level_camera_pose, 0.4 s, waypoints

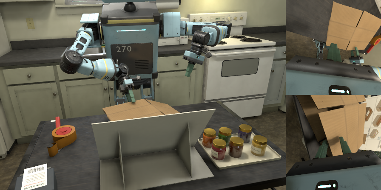R -79 527 1151, 30 72 -63, 31 -69 -65, 40. L 239 380 1180, -34 93 -17, -83 -38 -41, 0. Base. Camera 1362, -1 39 92, 100 3 0
R480632538530572437531431435040 L560595545466593483417462459000 B500500500

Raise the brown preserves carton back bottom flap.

R480632537530572437531431435014 L560595545466593483417462459001
